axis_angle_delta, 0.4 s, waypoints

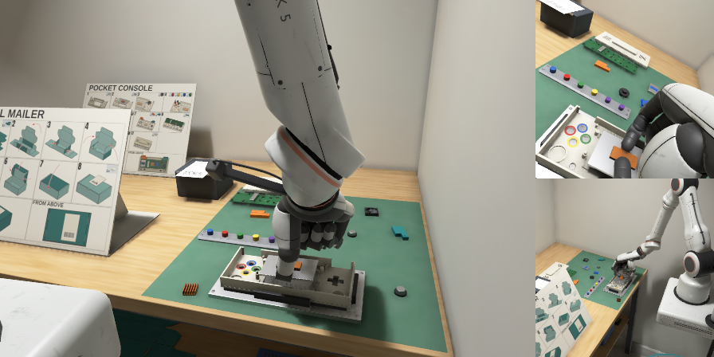R 469 -214 840, 4 17 -98, 100 -7 3, 3, tips 25 49 155, 26 82 157, 9 64 89, -14 60 80, -31 59 73. Base. Camera -42 -303 1199, 91 21 -36, 21 -98 -4

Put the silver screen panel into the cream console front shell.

position: 0.1 0.1 -0.2; rotation: -0.60 0.76 0.23 0.4; gripper: 0.0; thumb: 0.1 0.9 -0.4; index: 0.1 -0.8 -0.4; middle: 0.0 0.0 0.1; ring: 0.0 0.0 -0.1; little: 0.1 -0.1 0.1
base: 0.0 0.0 0.0
